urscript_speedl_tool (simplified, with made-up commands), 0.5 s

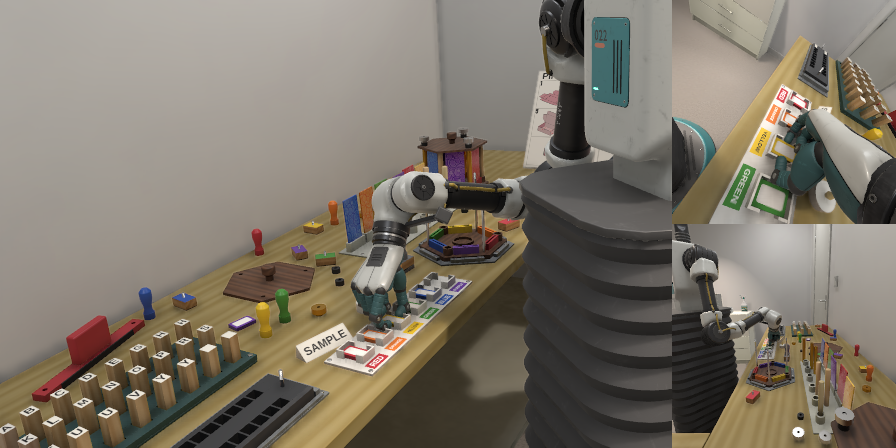R 44 544 1054, 11 99 -8, -59 0 -81, 11, tips 18 28 106, 18 64 108, 6 44 66, -10 42 59, -21 41 54. Base. Camera 546, -3 32 95, 99 10 0

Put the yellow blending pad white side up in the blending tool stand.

speedl(in_tool([0.001, 0.000, -0.007, -0.01, 0.00, 0.04]), a=5)
rq_move(202)
set_thumb([-0.002, -0.018, 0.005])
set_index([-0.003, 0.022, 0.002])
set_middle([0.000, 0.000, 0.002])
set_ring([0.000, 0.000, 0.002])
set_little([0.000, 0.000, 0.000])
set_base([0.000, 0.000, 0.000])
